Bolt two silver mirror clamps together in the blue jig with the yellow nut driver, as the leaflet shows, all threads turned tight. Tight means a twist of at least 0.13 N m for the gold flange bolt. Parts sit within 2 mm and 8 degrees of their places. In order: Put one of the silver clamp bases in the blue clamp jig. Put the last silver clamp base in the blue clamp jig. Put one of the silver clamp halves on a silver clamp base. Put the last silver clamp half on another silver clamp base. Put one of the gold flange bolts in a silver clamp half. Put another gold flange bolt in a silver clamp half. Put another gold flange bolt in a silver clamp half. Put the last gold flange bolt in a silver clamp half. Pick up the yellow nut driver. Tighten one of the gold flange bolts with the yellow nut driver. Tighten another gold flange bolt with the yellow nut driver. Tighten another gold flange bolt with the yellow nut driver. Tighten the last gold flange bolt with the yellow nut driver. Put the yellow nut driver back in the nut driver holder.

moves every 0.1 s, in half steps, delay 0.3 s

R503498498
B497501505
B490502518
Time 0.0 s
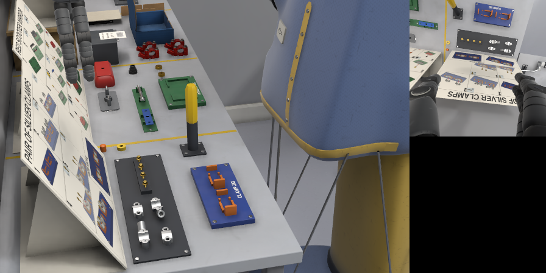C529 R435616544500600501530501405152t500408677i515590678m485590678e458516653

B481504535
B474506550
B468507560
B465507565
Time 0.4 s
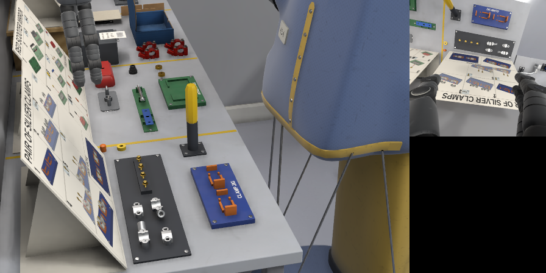C529 R444616537500600500536500407152t500408677i515590678m485590678e462516647

B465507565
B468507559
B474506548
B482504534
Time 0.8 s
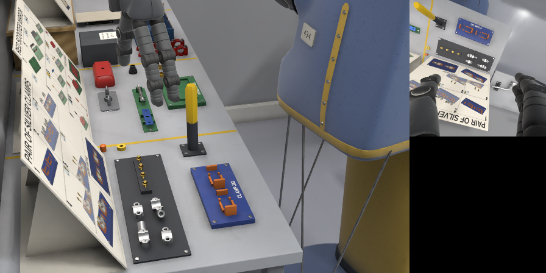C529 R479616514500600501552501415152t500408677i515590678m485590678e476516626

B491502516
hold
hold
hold
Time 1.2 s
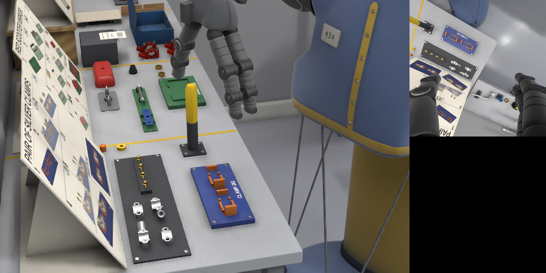C529 R500616505499600501561501421152t500408677i515590678m485590678e484516617

hold
hold
hold
hold
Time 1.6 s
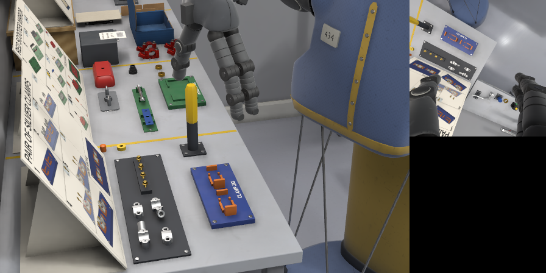C529 R500616505500600501561501421152t500408677i515590678m485590678e485516616

R499502506500496500500t500503500i500497500m500497500
R495506514500490500500t500512500i500489500m500489500
R486514528500482500500i500488500m500488500
R477522539500474500500t500510499i500489499m500489499
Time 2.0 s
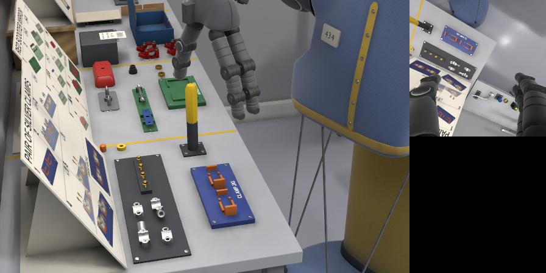C529 R499616506500600501561501421152t500409677i515590678m485590678e485516617

R466530552500466500500t500508499i500490499m500490499
R462536560500458500500t500507500i500489500m500489500e469500552
R460538564500454500500t500506500i500488500m500488500
R461536565498454501500t500506500i500489500m500489500
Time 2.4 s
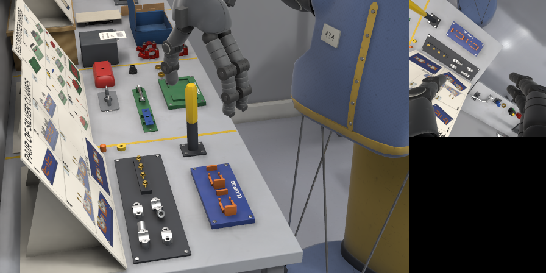C529 R494621514500600501575500434130t500423677i515575678m485575678e479516624

R461538565498456501500t500507500i500495500m500495500
R459538567501456502500t500508500i500497500m500497500
R458538565501454502500t500501500e476504552
R458536565500454500500t500504501i500491500m500491500e478504555
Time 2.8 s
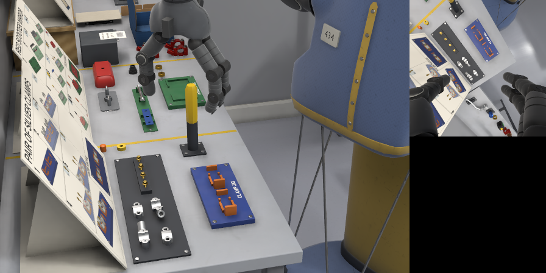C529 R484630528500600500593500463109t500431677i515562678m485562678e471517637

R459536567500456500500t500501500i500499500m500499500e475508555
R460536564500458500500t500506500i500496500m500496500e475510550
R465532555500462500500t500503499i500503500m500503500e479510542
R473526544500470500500e485510533
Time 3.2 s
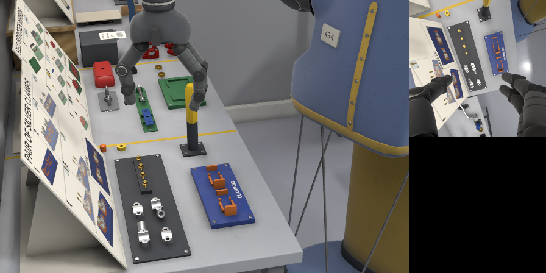C529 R476637540500600500600500493101t500434677i515558678m485558678e468517647

R482518530501480502500
R491508519501488502500
R499502508500494500500i500501500
R501498502500498500500
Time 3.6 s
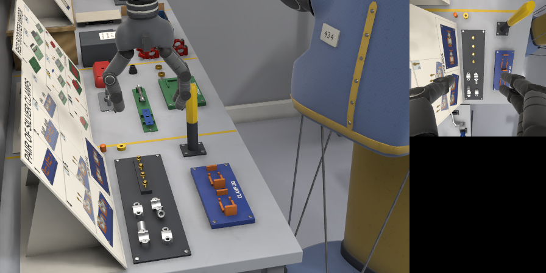C529 R468645552500600500598500520099t500438676i515560678m485560678e463519658

hold
hold
hold
hold
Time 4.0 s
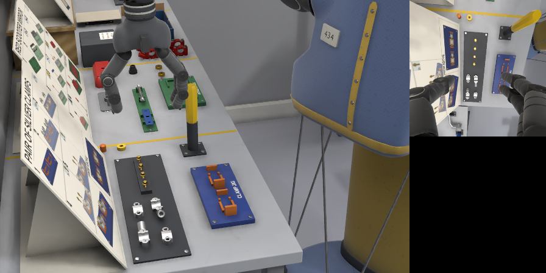C529 R467645553500600500597500523099t500438676i515560678m485560678e463519659

hold
R506496498
hold
R504496499
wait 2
R502508489t500503500i500497500m500497500
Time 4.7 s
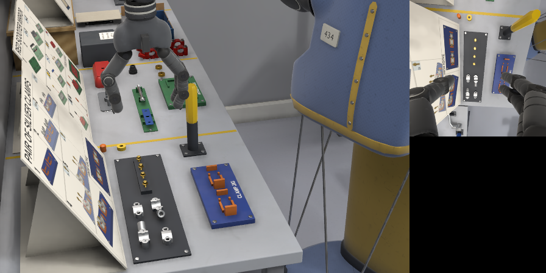C529 R467645553500600500597500523099t500438676i515560678m485560678e463519658

R502520476t500511500i500489500m500489500
R499542454t500512500i500488500m500488500
R496560436i500488500m500488500
R494574423501498502500t500507500i500488500m500488500e485542407
R495580417t500511500i500488500m500488500e488548402
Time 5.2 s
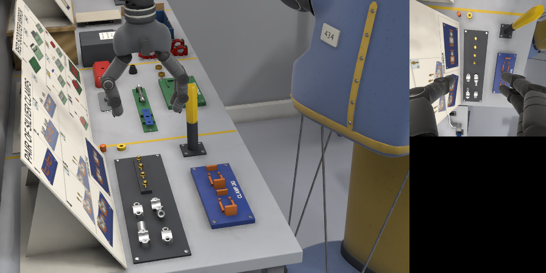C529 R467647550500600500597500523093t500442676i515557678m485557678e462520655

R497580414t500511500i500488500m500488500e488554402
R495580415t500512500i500488500m500488500e489560407
R493576419497498502500t500512500i500488500m500488500e491560413
R494572427t500511500i500488500m500488500e495558422
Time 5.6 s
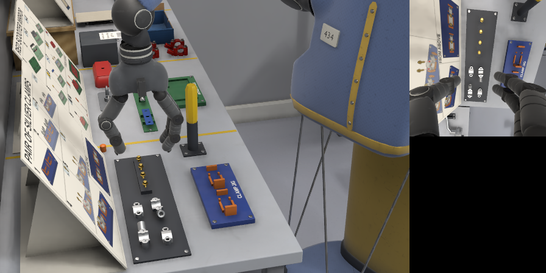C529 R466665533500600501597499524062t500456676i515540678m485540678e459532631

R497556445t500512500i500489500m500490500e494550440
R500540463t500506500i500495500m500495500e484550465
R502524482t500504500i500496500m500496500e476544488
R502514496e478536496
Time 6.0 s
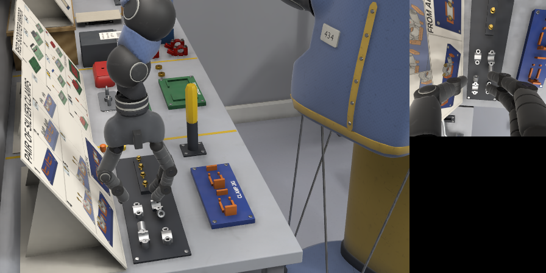C529 R464681516500600501597500525034t500470676i515527678m485526678e459543613

R500504500t500508498i500493498m500493498
Rt500502499i500498499m500498499
Rt500507498i500494498m500494498
Rt500498501i500503501m500503501
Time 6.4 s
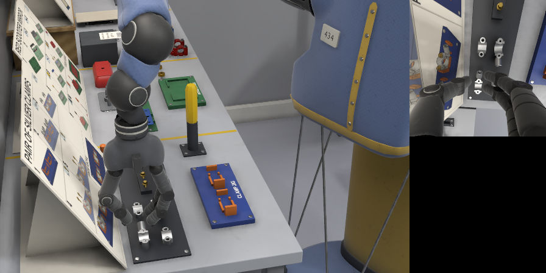C529 R464686513500600500597500525024t500475676i515521678m485521678e456549612

hold
hold
hold
R506502498
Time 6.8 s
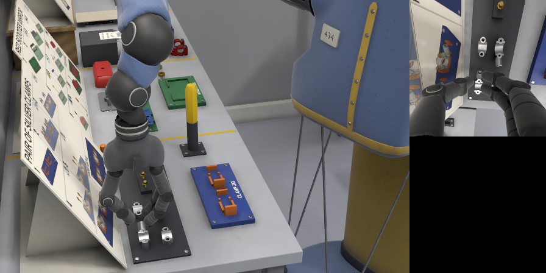C529 R464687513500600500597500525018t500479676i515519677m485519677e456549612

R508506497
R507510500
R504514499
R504518499
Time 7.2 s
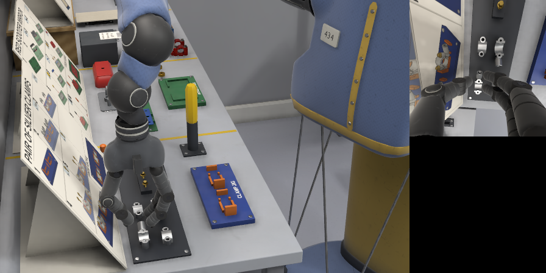C529 R465687512500600500597500525021t500478676i515521678m485521678e456549612

R504520499
R503516500500498500500
R503510500
hold
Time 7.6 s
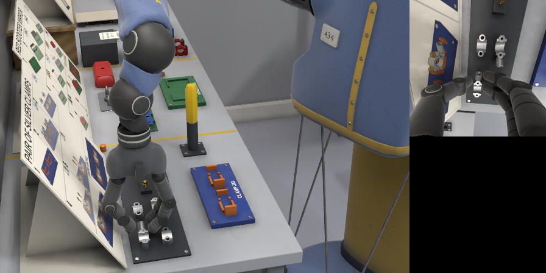C529 R465692512500600500597500525021t500478676i515521678m485521678e455552610

hold
R507496500
R510498500
R508498501
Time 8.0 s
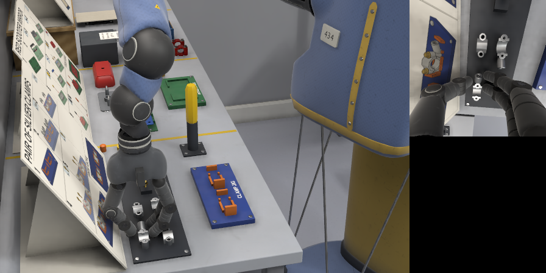C529 R465693512500600500597500525021t500478676i515521678m485521678e454553610

hold
R499498498
R496498498
R497500500
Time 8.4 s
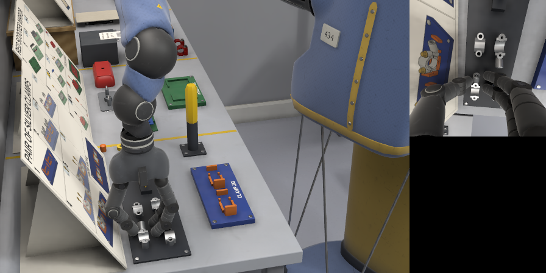C529 R466693513500600500597500526021t500477676i515521678m485521678e454553610

R500500500
Rt500503500i500496500m500496500
Rt500504500
Ri500495500m500495500
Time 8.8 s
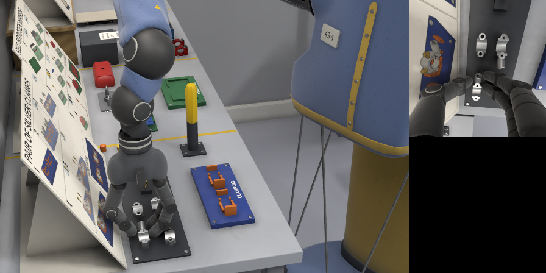C529 R466693512500600500597500525021t500477676i515521678m485521678e454554610

Rt500504500i500495500m500495500
Rt500501500i500495500m500495500
Ri500499500m500499500
Rt500503499i500498499m500498499
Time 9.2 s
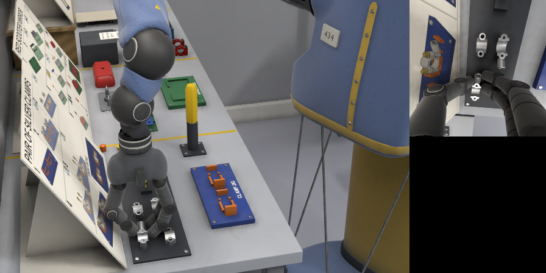C529 R465693512500600500597500525014t500481676i515517678m485517678e454554610

Rt500506498i500497498m500496498
hold
Rt500507498i500496499
Rt500506498
hold
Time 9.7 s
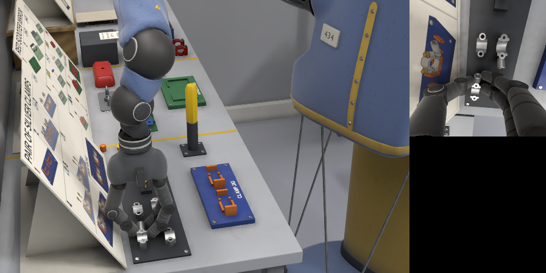C529 R465693512500600500597500525012t500481676i515516678m485516678e454554610

hold
R503490500
R503478500
R505462504
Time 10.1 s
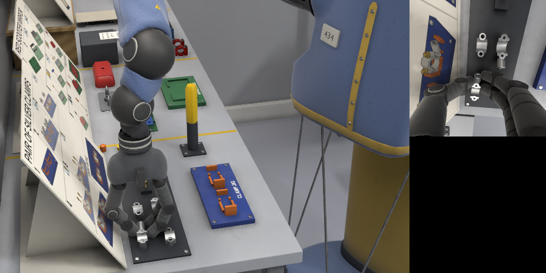C529 R465693512500600500597500526012t500481676i515516678m485516678e454554610

R510454510e508474514
R524462530502500499500e505474524
R540474548e496478532
R553490570503498500500e490482541
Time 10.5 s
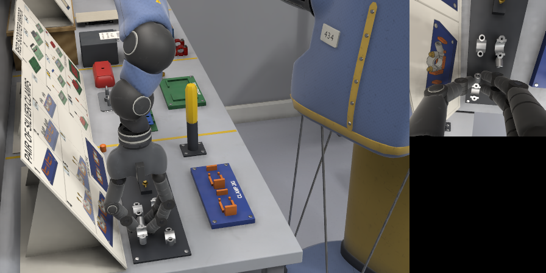C529 R466688513500600500597500525012t500481676i515516678m485516678e455549613

R564494585e490482547
R570500593503498500500e488484548
R571498594504496499500e488484545
R572498593504496499500e490486544
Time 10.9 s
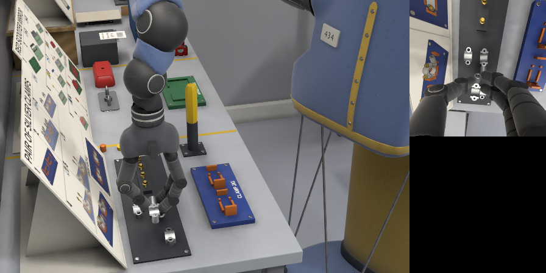C529 R474684525499600501596501526012t500481676i515516678m485516678e454544622

R572500593504498499500e494488539
R568500591506498501500
R564500585
R551504567504498499500
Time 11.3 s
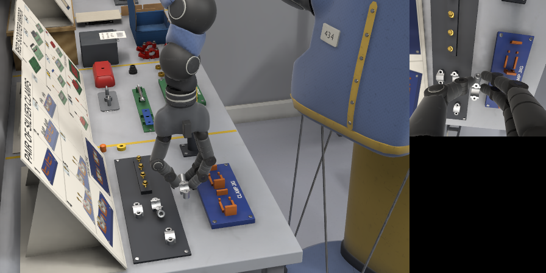C529 R487684543498600502596501528012t500481676i515516678m485516678e453541630

R536510546e495502511
R521514522
R510516507
R503512500
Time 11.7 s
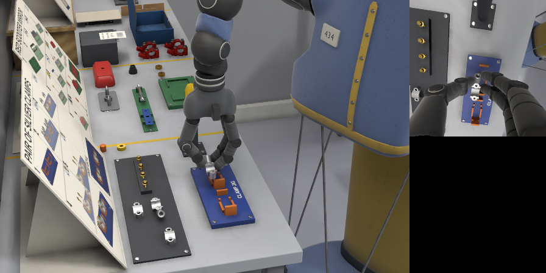C529 R500685563497600503595502530012t500481676i515516678m485516678e452538636

R502506499
hold
R503498500
hold
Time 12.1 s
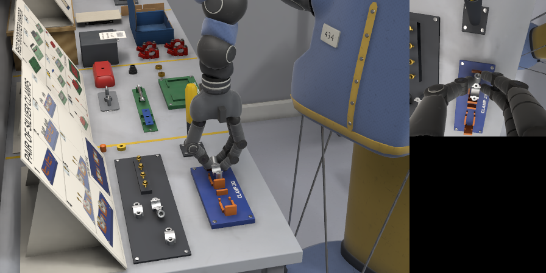C529 R501688564498600504595501530012t500481676i515516678m485516678e451540635

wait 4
R502498496500498500500
R500498493498498501500
R499496491
R501496492500498503500
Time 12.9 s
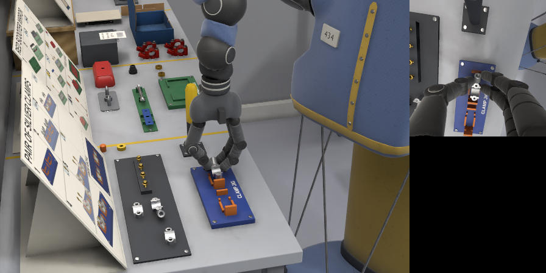C529 R501688564498600504595501530012t500481676i515516678m485516678e451540635

R504502495
R503508498
R503508500
R503504500
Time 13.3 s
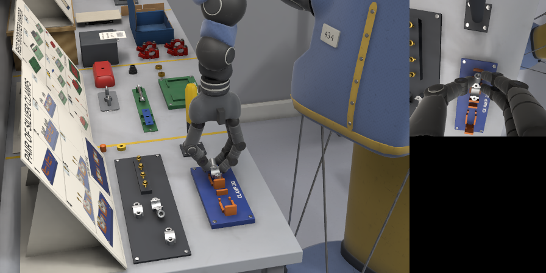C529 R501688563497600504595502532012t500481676i515516678m485516678e452540633

R502502499
R499502498
hold
R500502500
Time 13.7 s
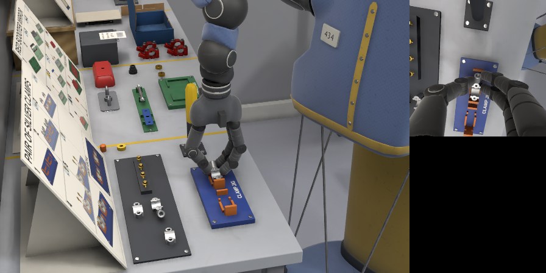C529 R501689563497600504595502531012t500481676i515515678m485516678e451541633

hold
R504502502
hold
R503502500
hold
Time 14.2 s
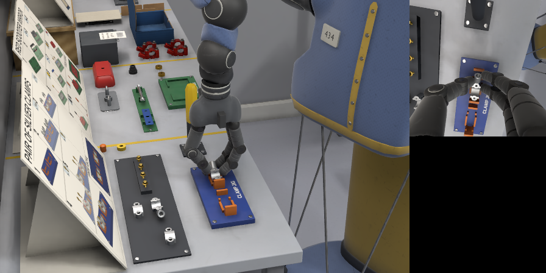C529 R501690563497600504595502531012t500482676i515516678m485516678e451541633

R500502500
hold
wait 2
R500500500
hold
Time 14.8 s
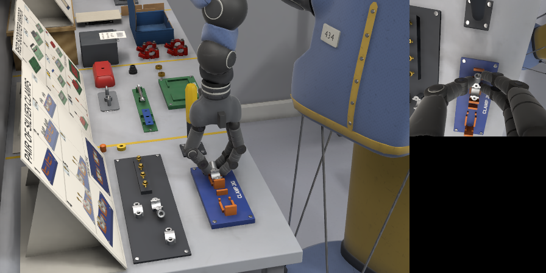C529 R501690562497600504595502531012t500482676i515516678m485516678e451541633

R500500500
hold
hold
R503502500
hold
R503500500
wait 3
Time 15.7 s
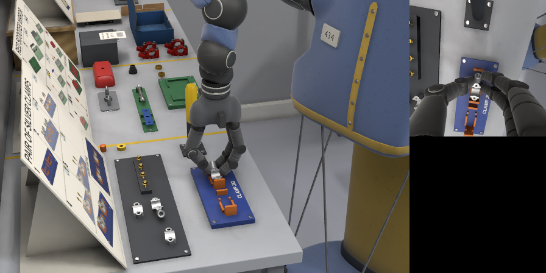C529 R501689562497600504595502531012t500482676i515516678m485516678e451541633

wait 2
Rt500503499i500498499m500498499
Rt500501500i500499500m500499500
Rt500498500i500502500m500502500
Rt500497500i500503500m500503500
Rt500496500i500504500m500504500
hold
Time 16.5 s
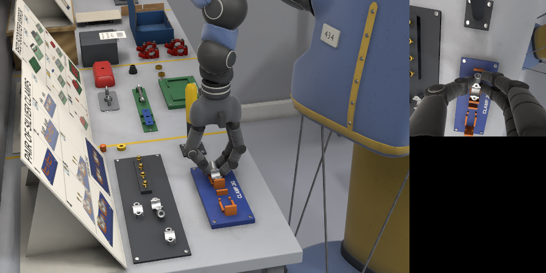C529 R501690562497600504595502531013t500481677i515516678m485517678e451541633

Rt500499500i500503501
hold
R502498499m500501500
Ri500501500
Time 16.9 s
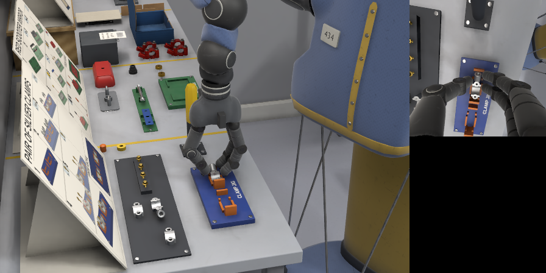C529 R501690562497600504595502532020t500477677i515519678m485520678e451541633

hold
R503498500
hold
R503488500
R503472500e506482515
R500462497500494500500e510476520
R497460492500482500500e511478519
R490470483500460500500e510484510
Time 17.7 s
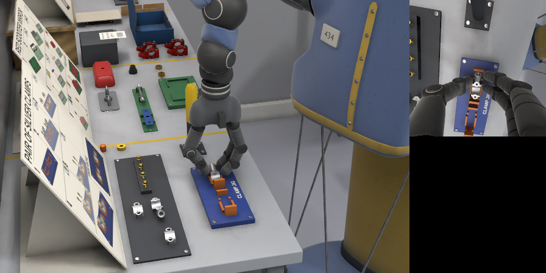C529 R501688563497600504595502532021t500477677i515521678m485521678e452539634

R481484474500436500500e509488499
R478496469500420500500e507494493
R475500466500412500500e507494493
R475498466498410501500e507494493
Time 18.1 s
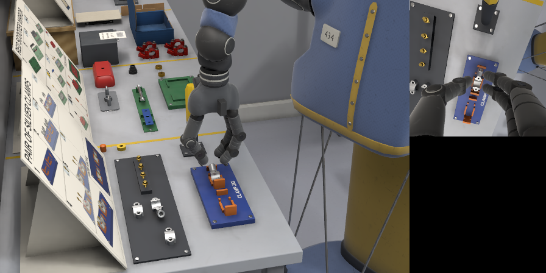C529 R499682561496600503589502546021t500477677i515521678m485521678e454535636

R473496466498410501500e505494494
R474496467498410501500e506494495
R473498466498412501500e506496495
R474498467498412501500e505496494
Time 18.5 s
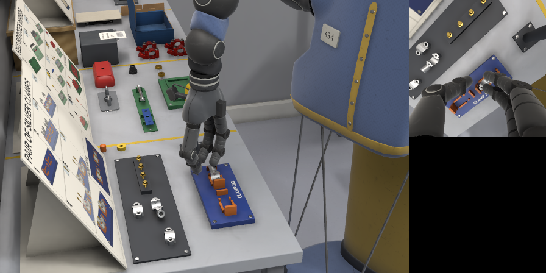C529 R493682553496600501537501593021t500477677i515521678m485521678e457533634

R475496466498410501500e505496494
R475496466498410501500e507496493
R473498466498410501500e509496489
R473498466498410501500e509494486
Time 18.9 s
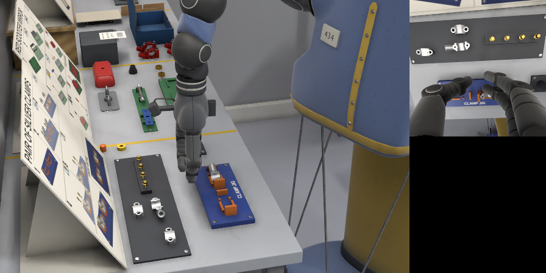C529 R487682545496600498472501596021t500477677i515521678m485521678e459531632

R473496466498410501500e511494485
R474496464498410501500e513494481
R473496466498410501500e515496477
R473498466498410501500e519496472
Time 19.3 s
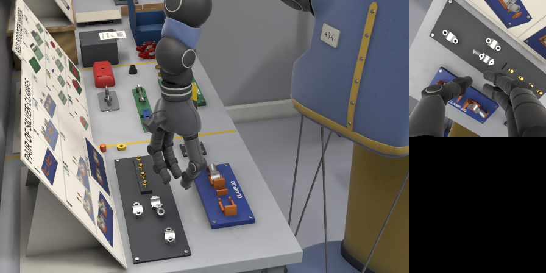C529 R481682538499600496418501558021t500477677i515521678m485521678e462529629

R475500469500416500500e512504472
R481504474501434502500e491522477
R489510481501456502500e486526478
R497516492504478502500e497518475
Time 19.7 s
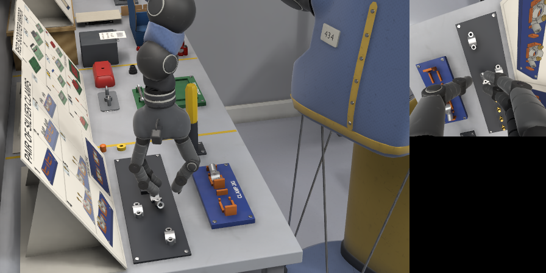C529 R476682531501600496400502503021t500477677i515521678m485521678e466528625

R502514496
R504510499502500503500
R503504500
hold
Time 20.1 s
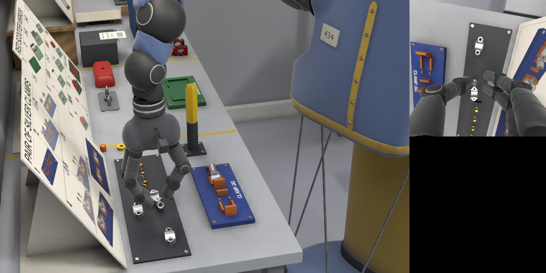C529 R472685527502600499406502467021t500477677i515521678m485521678e466532619

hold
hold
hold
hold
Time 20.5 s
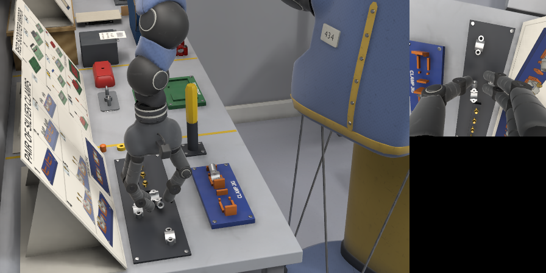C529 R473686527501600500405501467021t500477677i515521678m485521678e466532618

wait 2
R503492500t500499500i500501500m500501500
R502488503
R501486522501496502500
R501490539501494502500
R501498539501494502500e486500525
R500504527e478514518
R499510513e476522508
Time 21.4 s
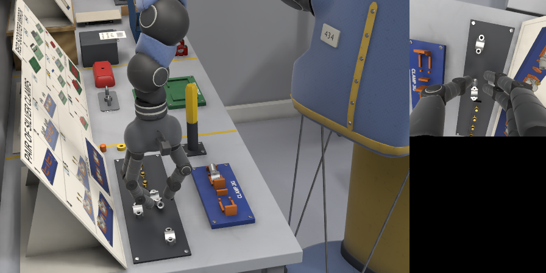C529 R472684530500600500406500466023t500477677i515522678m485522678e466529622

R502508503e478524504
Re486518501
hold
hold
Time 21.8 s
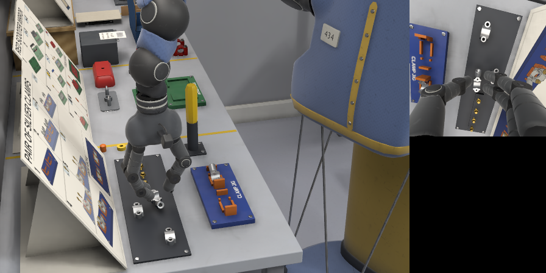C529 R472685535500600500407500464023t500477677i515522678m485522678e463531624

hold
hold
R502502499
R503506500
